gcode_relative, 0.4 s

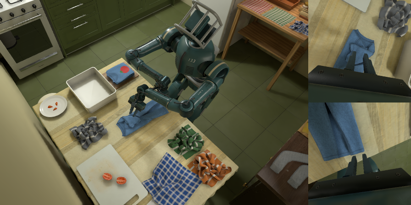R 298 -35 853, -2 -26 -97, -6 -96 26, 18. L 556 -2 883, 46 1 -89, 21 -97 10, 22. Base. Camera 952 732 2180, -36 -45 -82, -79 61 1

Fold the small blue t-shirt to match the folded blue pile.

T1 G91 G1 X1.4 Y-10.3 Z3.0 A1.2 B-0.3 C5.3 S40.4
T2 G91 G1 X-13.9 Y19.7 Z0.2 A1.1 B0.3 C-6.4 S40.3
